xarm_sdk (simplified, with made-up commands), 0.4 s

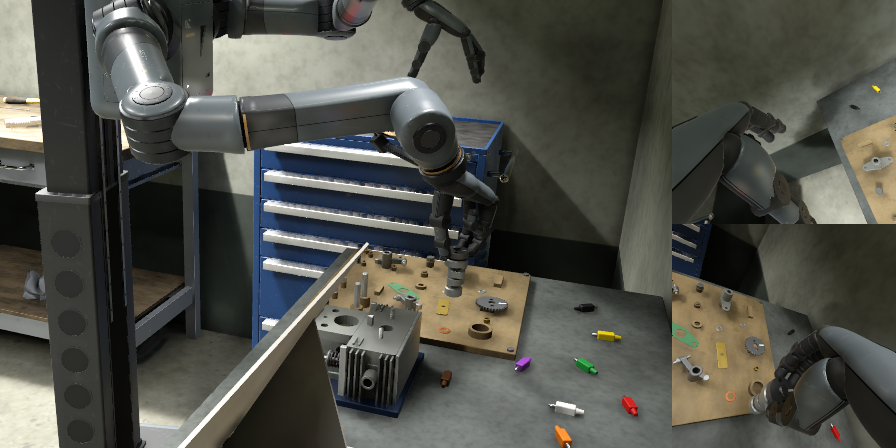R 624 -393 155, 0 0 -100, 75 67 0, 27, tips 16 25 123, 25 68 125, 6 68 124, -14 42 56. L 607 -12 363, 0 0 -100, -100 0 0, 96, tips 17 13 122, 29 -106 123, 6 -107 125, -18 -107 121. Base. Camera 523 -1417 522, -7 95 -32, 99 9 4
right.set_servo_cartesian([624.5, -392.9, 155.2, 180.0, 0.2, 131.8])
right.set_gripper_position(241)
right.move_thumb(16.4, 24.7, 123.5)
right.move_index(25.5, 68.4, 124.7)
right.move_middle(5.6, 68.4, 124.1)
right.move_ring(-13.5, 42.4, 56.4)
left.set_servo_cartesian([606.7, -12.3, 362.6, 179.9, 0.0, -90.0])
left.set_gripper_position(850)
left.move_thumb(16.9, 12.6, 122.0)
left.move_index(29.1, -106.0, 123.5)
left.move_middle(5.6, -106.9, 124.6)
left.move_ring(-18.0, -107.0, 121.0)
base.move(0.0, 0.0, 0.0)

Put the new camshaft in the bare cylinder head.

right.set_servo_cartesian([543.9, -445.9, 172.7, 179.9, -0.2, 131.3])
right.set_gripper_position(110)
right.move_thumb(18.6, 43.4, 118.6)
right.move_index(24.5, 57.6, 121.8)
right.move_middle(5.6, 60.7, 121.2)
right.move_ring(-13.4, 42.4, 56.3)
left.set_servo_cartesian([606.1, -12.3, 363.0, 180.0, 0.0, -90.0])
